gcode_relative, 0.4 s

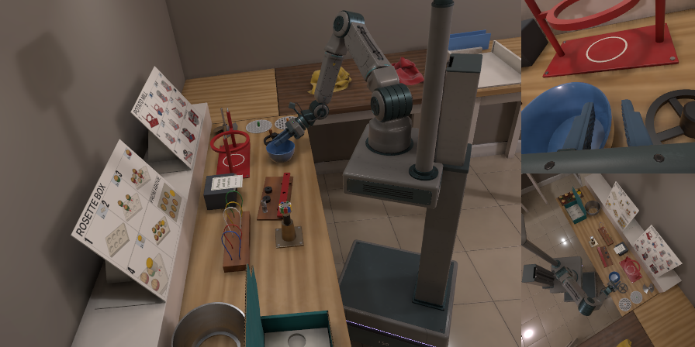R 536 -56 48, 68 57 -46, 57 -81 -17, 30. Base. Camera -164 1330 995, 41 -71 -58, -90 -42 -13

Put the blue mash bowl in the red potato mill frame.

G91 G1 X0.1 Y0.0 Z-0.8 A0.0 B0.5 C0.0 S0.0
